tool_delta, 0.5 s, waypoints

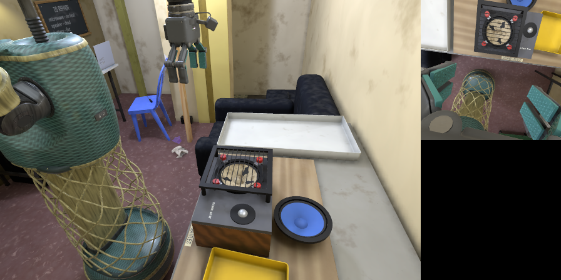R -75 210 646, 0 100 0, -37 0 -93, 112. Base. Camera 1551, -5 56 83, 100 8 0

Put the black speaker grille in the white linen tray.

R497500498500500500500 B550502540
